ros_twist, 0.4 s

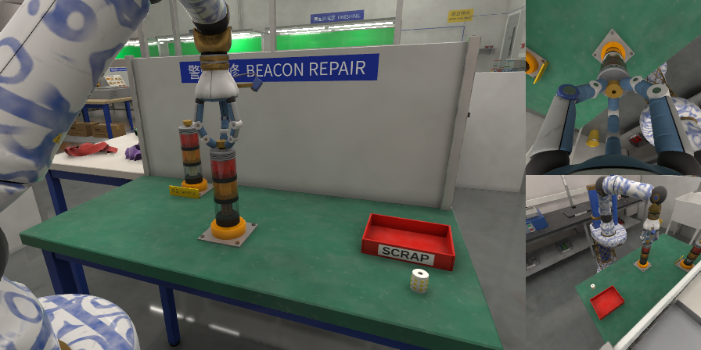R 551 71 231, 0 -1 -100, -92 -39 1, 21, tips 0 -18 147, 17 9 146, -16 9 146. Base. Camera 18 -374 389, 80 51 -33, 53 -85 -3

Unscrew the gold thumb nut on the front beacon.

twist: {linear: {x: 0.002, y: -0.001, z: 0.002}, angular: {x: -0.01, y: -0.01, z: -1.15}}
gripper: {position: 0.026}
thumb: {thumb_x: 0.000, thumb_y: -0.021, thumb_z: 0.007}
index: {index_x: 0.025, index_y: 0.014, index_z: 0.007}
middle: {middle_x: -0.020, middle_y: 0.015, middle_z: 0.009}
cmd_vel: {linear: {x: 0.000, y: 0.000}, angular: {z: 0.000}}
